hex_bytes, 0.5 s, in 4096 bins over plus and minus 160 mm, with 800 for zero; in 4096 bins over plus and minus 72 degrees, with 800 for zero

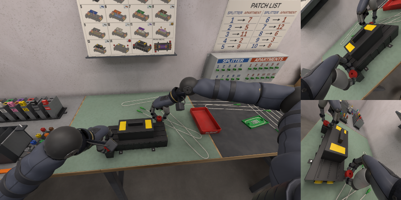R 46 449 421, 0 100 0, -95 0 30, 19, tips 16 31 124, 24 65 125, 6 64 125, -10 42 58, -22 41 53. L -173 449 264, 0 100 0, -10 0 -99, 18, tips 13 -31 124, 24 -64 125, 6 -63 124, -10 -42 56, -22 -42 51. Base. Head -20 39. Camera 518, 0 62 78, 100 0 0

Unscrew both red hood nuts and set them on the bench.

7FD80A8017FF803412F658028347E78007E77FD8027E37FD80080080080080080081A8067FF80080642FF8280082B81B8067E080F8007EA80C800800800800800800800800800800800
